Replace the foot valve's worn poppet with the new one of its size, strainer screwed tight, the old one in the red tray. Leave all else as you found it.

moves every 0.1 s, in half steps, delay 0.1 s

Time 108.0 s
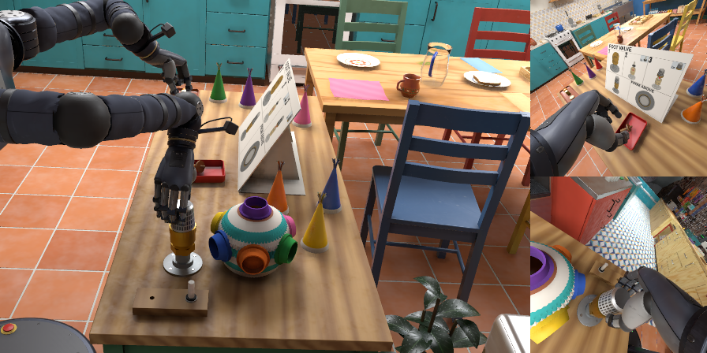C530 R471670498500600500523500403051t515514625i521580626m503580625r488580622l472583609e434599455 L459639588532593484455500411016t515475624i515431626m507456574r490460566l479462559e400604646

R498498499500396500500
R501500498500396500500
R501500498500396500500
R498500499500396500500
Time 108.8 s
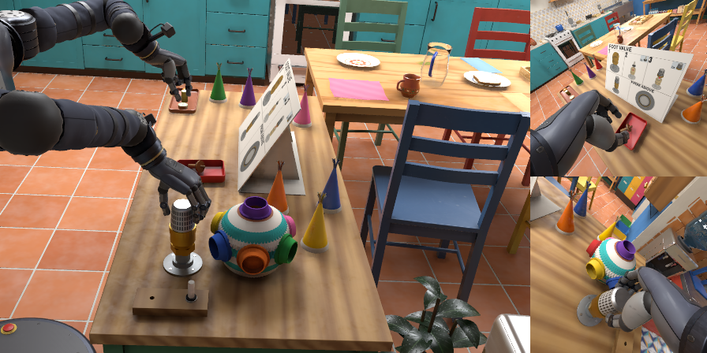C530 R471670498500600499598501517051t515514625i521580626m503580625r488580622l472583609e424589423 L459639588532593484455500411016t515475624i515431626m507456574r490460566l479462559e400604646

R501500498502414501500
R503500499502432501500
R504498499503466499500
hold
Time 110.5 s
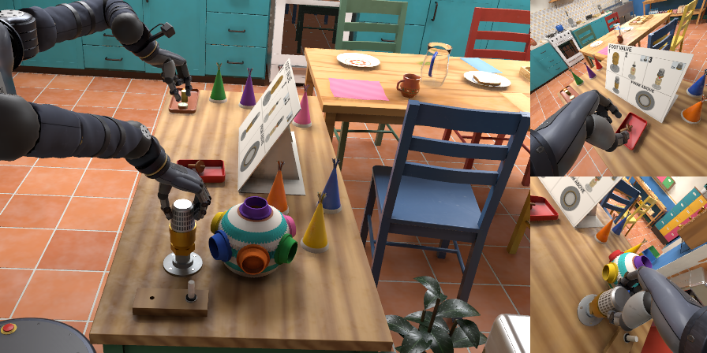C530 R471670498500600500596500529041t514520624i521576625m503575625r488570622l472573609e423589422 L459639588532593484455500411016t515475624i515431626m507456574r490460566l479462559e400604646

R504500501498600499500
R502498501498600499500
R503498499498598499500
R503500499500598500500
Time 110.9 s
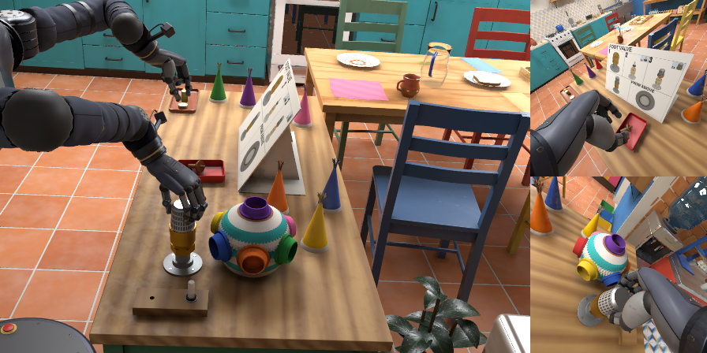C530 R471670498500600500590500457041t514519624i521576625m503575625r488570622l472572609e431592438 L459639588532593484455500411016t515475624i515431626m507456574r490460566l479462559e400604646

R503498499500596500500
R501498498497590501500
R501498498497580501500
R501498498500572500500t504529492i500483497
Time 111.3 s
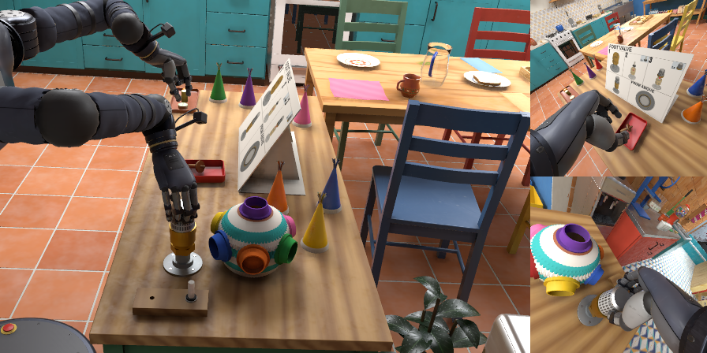C530 R471670498500600500542500409041t514519624i521576625m504575625r488570622l472572609e434598451 L459639588532593484455500411016t515475624i515431626m507456574r490460566l479462559e400604646

R499498497500564500500e503498539
R497498497500554500500t507531491i499482496
R496498499500546500500t508531491i498483496e501500526
R496498499499540502500t510530491m500489497e500498523
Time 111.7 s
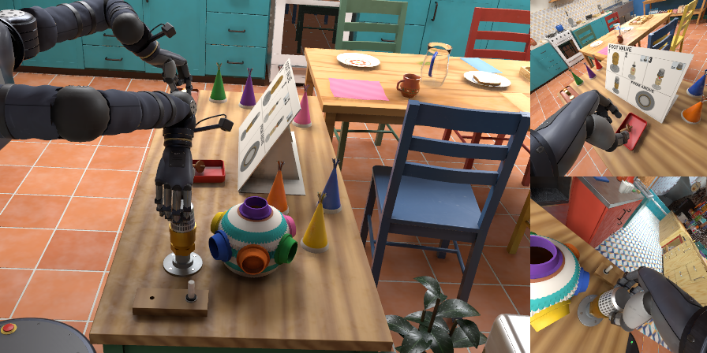C530 R471670498500600500498500400041t510519624i523575626m504576626r488570622l472572609e435598458 L459639588532593484455500411016t515475624i515431626m507456574r490460566l479462559e400604646

R496498499500530500500e499490519
R496498499500516500500
Rt513529492
hold
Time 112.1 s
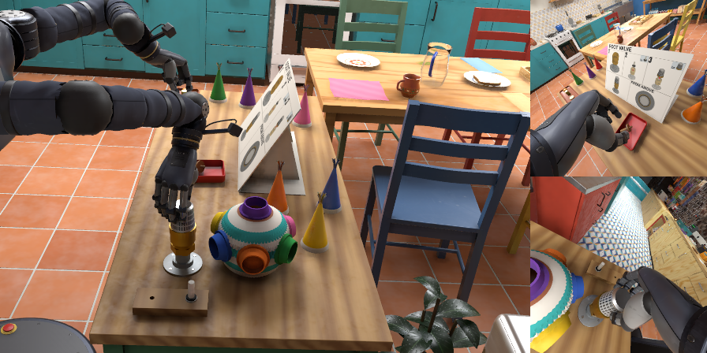C530 R472670498500600500482500402040t509520624i524574625m504577626r488570622l472572609e435597461 L459639588532593484455500411016t515475624i515431626m507456574r490460566l479462559e400604646

hold
R498498499500500500500t514529492
hold
Rt515529491i496484496
hold
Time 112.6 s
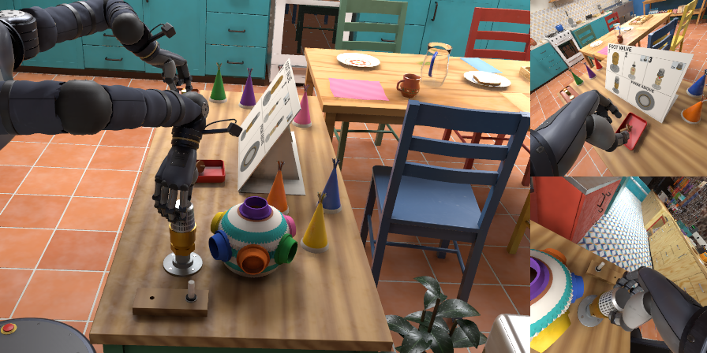C530 R472670498500600500483500401040t513520624i523575625m504576626r488570622l472572609e435597461 L459639588532593484455500411016t515475624i515431626m507456574r490460566l479462559e400604646

R498500499500500500500
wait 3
Rt510523494i498486497m501491497
Rt504509499i498495499m500496499
Rt500499500i500501500m500501500r500501500l500501500
Rt500498500i500502500m500502500r500502500l500502500
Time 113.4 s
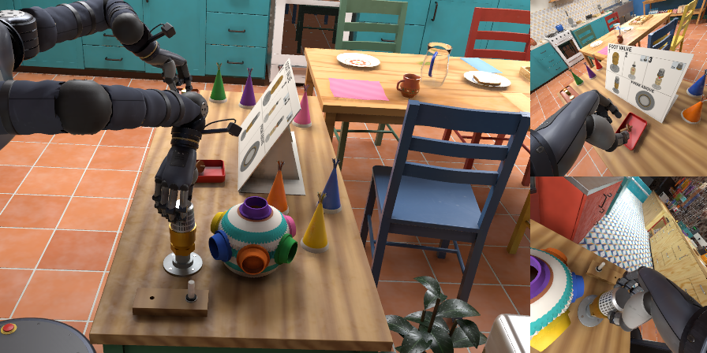C530 R471670498500600500484500401044t513518624i523576625m503577625r488571622l472573609e435597461 L459639588532593484455500411016t515475624i515431626m507456574r490460566l479462559e400604646

Rt500498500i500503500m500503500r500504500l500504500
Rt500497500i500504500m500504500r500505500l500505500
Rt501488500i499511500m500510500r500515500l500514500
Rt501489500i498508500m500507500r500512500l501510500
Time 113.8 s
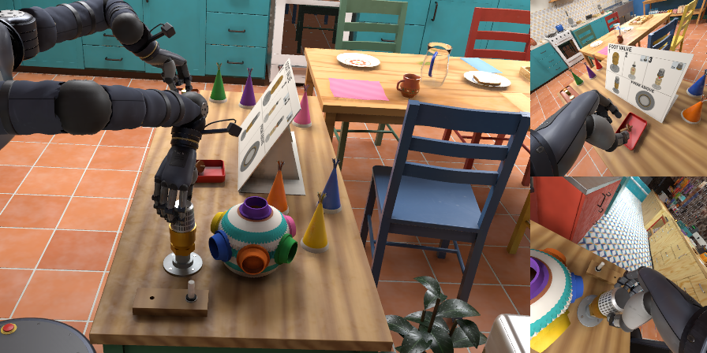C530 R471670498500600500483500401060t514510624i523585626m503585626r488582622l472585610e435597461 L459639588532593484455500411016t515475624i515431626m507456574r490460566l479462559e400604646

Rt501493500r500509499
Rt501499500m501500500l500502499
R500496500
R498472499500504500500
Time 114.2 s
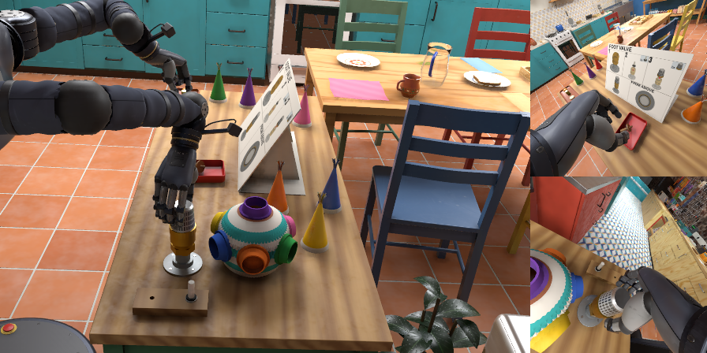C530 R471670498500600500483500402065t515507624i522587625m504587625r487587621l472588609e435597461 L459639588532593484455500411016t515475624i515431626m507456574r490460566l479462559e400604646

R496442499l500501500e495458496
R497420497499496497500e489428496
R496412492495486496500e486426493
R490416480494476494500e478416479
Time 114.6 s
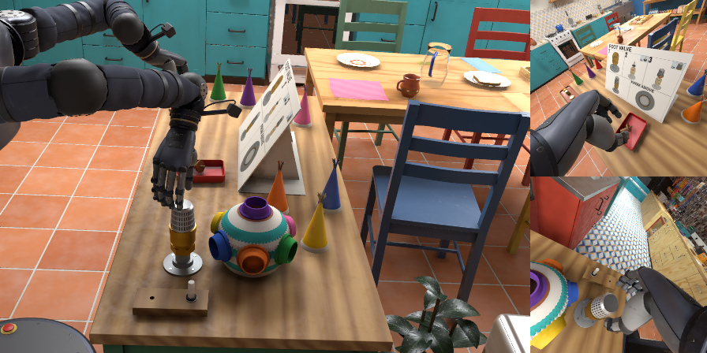C530 R471652497503600498488498401064t515507624i521587625m504587625r488587621l472589609e433584460 L459639588532593484455500411016t515475624i515431626m507456574r490460566l479462559e400604646

R482428462493470491500e471414462
R477448441491468488500
R472468426489468490500
R470482419491468490500
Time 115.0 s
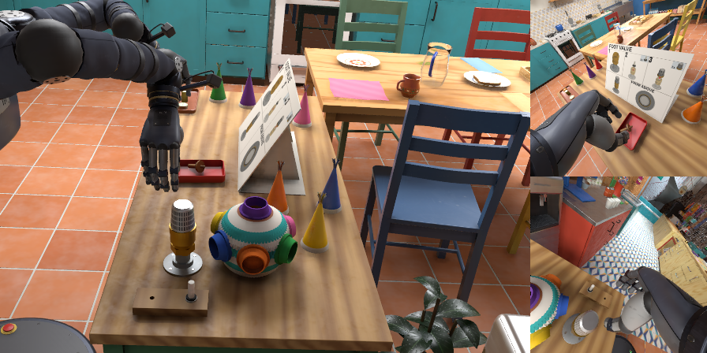C530 R466642485511599493510492401064t515507624i521587625m504587625r488587621l472589609e426569447 L459639588532593484455500411016t515475624i515431626m507456574r490460566l479462559e400604646

R470492419491468490500
R470494419489468490500
R468494418489468490500
R468494418491468490500
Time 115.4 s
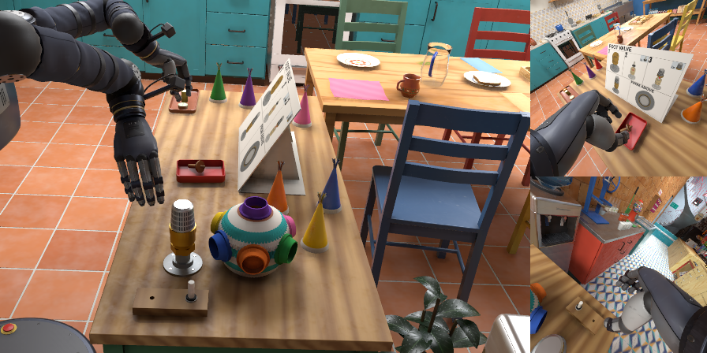C530 R460640467521597490533483407064t515507624i521587625m504587625r488587621l472589609e417563429 L459639588532593483455500411016t515475624i515431626m507456574r490460566l479462559e400604646

R468496418491468490500
R472496420491468488500
R475496423491470488500e429518404
R475496434493474491500e430538406
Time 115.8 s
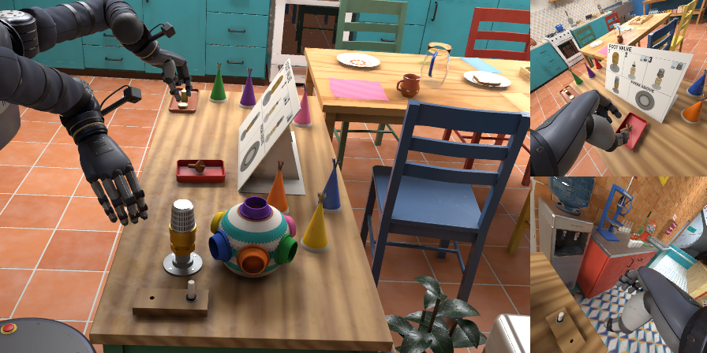C530 R454639450532594490553474419064t515507624i521587625m504587625r488587621l472589609e402564408 L459639588532593484455500411016t515475624i515431626m507456574r490460566l479462559e400604646

R476496444494478494500e428556410
R478498454493484495500e436562426
R486498463495488496500e444556443
R493498478497492497500e465534468
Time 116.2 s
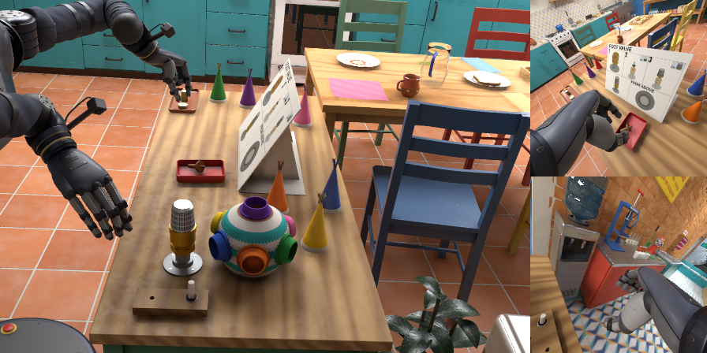C530 R449639438537592491563468429064t515507624i521587625m504587625r488587621l472589609e387577391 L459639588532593484455500411016t515475624i515431626m507456574r490460566l479462559e400604646

hold
hold
hold
hold
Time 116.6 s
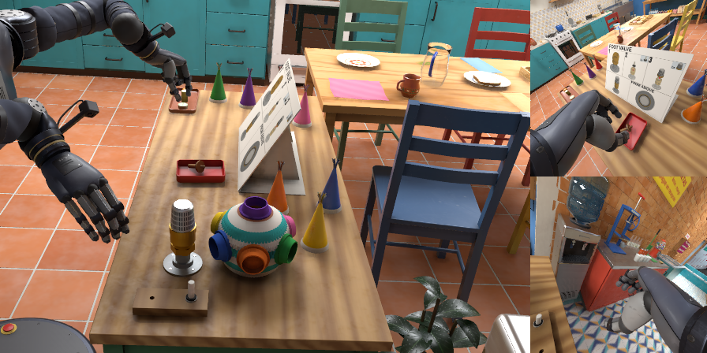C530 R449639438537592491563467430064t515507624i521587625m504587625r488587621l472589609e385578390 L459639588532593484455500411016t515475624i515431626m507456574r490460566l479462559e400604646

hold
hold
hold
hold
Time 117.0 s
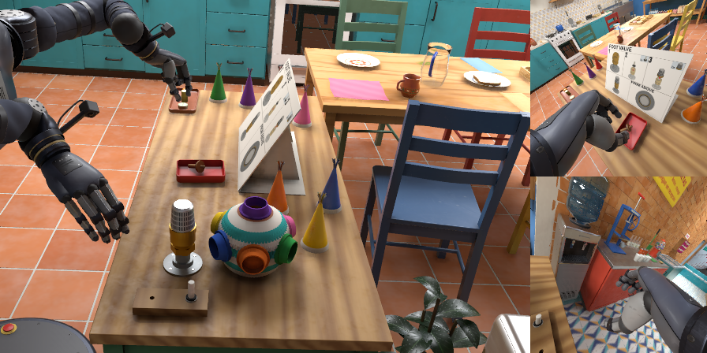C530 R449639438537592491563467429064t515507624i521587625m504587625r488587621l472589609e385578390 L459639588532593484455500411016t515475624i515431626m507456574r490460566l479462559e400604646

hold
hold
hold
hold
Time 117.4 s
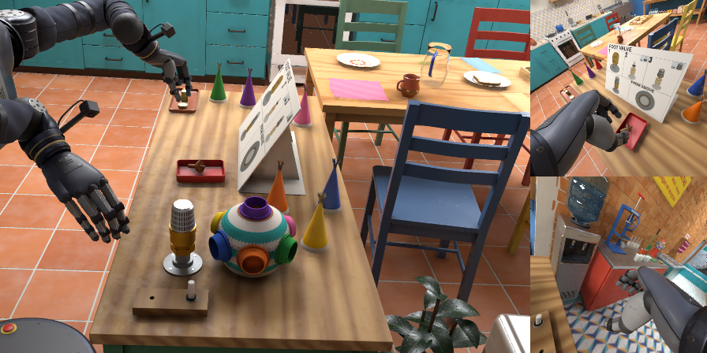C530 R449639438537592491563467429064t515507624i521587625m504587625r488587621l472589609e385578390 L459639588532593484455500411016t515475624i515431626m507456574r490460566l479462559e400604646

hold
